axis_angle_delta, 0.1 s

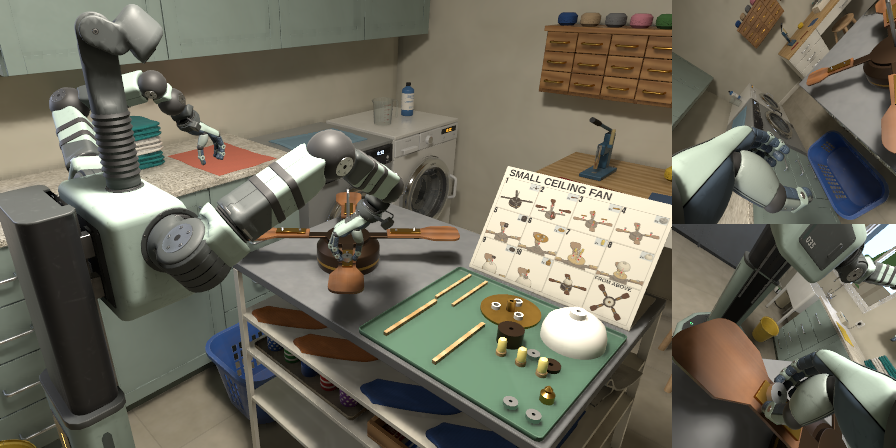R 497 -148 120, 1 0 -100, -68 73 -1, 24, tips 13 21 105, 18 57 105, 3 58 105, -10 58 103. L 426 331 282, 0 0 -100, -99 -17 0, 48, tips 13 -9 104, 17 -70 106, 4 -70 105, -10 -71 103. Base. Camera -270 -927 712, 62 66 -42, 73 -69 -1

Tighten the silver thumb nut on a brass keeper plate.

right position: 0.0 0.0 0.0; rotation: -0.22 0.27 -0.94 0.1; gripper: 1.6; thumb: 0.0 0.2 0.0; index: 0.0 -0.4 0.0; middle: 0.0 -0.5 0.0; ring: 0.0 -0.6 0.0
left gripper: 4.8; thumb: 0.0 0.0 0.0; index: 0.1 0.0 -0.1; middle: 0.0 -0.1 0.1; ring: 0.0 0.0 0.0
base: 0.0 0.0 0.0
